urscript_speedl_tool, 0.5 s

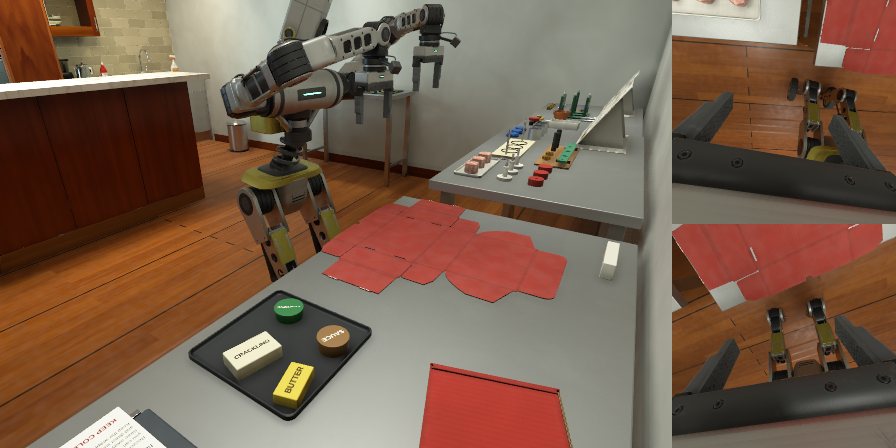R 103 197 1156, 0 100 0, -69 0 -72, 110. L 298 143 1408, 0 100 0, -69 0 -72, 110. Base. Camera 1301, -1 42 91, 100 1 0

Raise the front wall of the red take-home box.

speedl(in_tool([0.000, -0.001, 0.000, 0.00, 0.00, 0.00]), a=5) # right
rq_move(0) # right
speedl(in_tool([0.000, 0.000, 0.000, 0.00, 0.00, 0.00]), a=5) # left
rq_move(0) # left
set_base([0.000, 0.000, -0.355])
